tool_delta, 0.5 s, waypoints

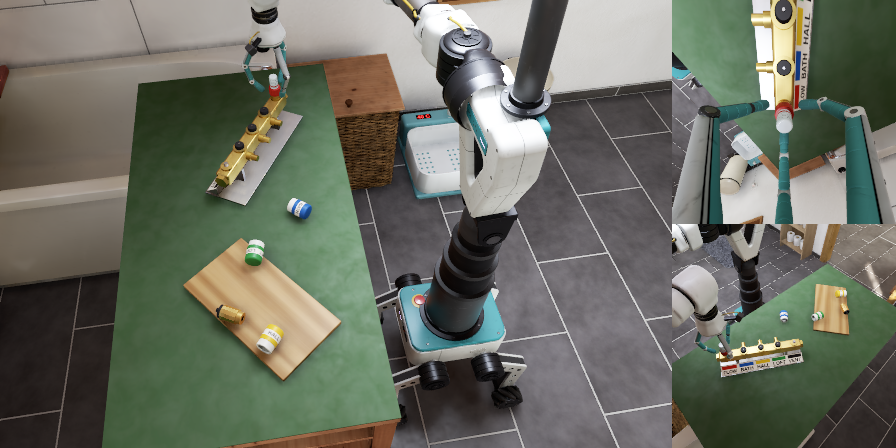R -173 908 1103, 0 100 1, -60 -1 80, 51, tips 0 -32 200, 28 16 199, -28 16 199. Base. Camera 1891, -1 81 59, 100 1 0

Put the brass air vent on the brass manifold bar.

R544459439501500501499t500500500i500500500m500501500
